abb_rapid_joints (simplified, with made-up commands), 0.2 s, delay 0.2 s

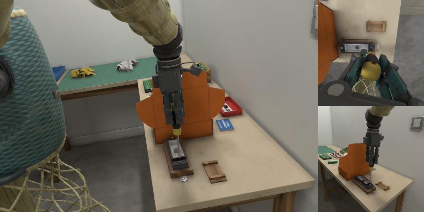R joints 130 47 49 130 -75 -66 -92, 560 -173 215, 1 1 -100, -30 -95 -1, 31. Torso joints 656. Camera 456 -809 549, 9 90 -42, 98 -15 -12
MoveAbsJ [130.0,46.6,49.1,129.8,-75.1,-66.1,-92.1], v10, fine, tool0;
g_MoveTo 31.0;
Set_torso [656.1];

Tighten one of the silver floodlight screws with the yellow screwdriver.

MoveAbsJ [132.7,44.8,45.3,129.7,-73.5,-63.0,-63.6], v80, fine, tool0;
g_MoveTo 21.6;
